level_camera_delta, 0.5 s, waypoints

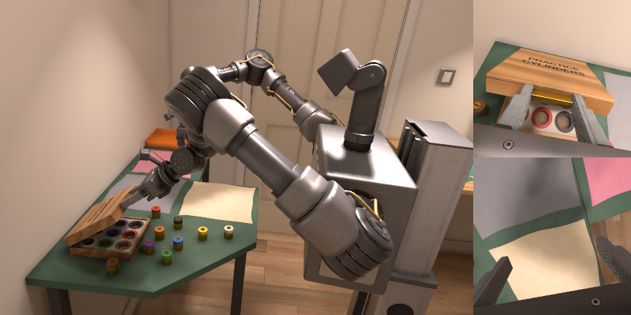R -147 491 1127, 0 100 0, 20 0 98, 110. L -264 491 801, -78 62 6, 8 0 100, 50. Base. Camera 642, 3 40 92, 100 -7 0

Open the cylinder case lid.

R500500500 L480482501500500499497
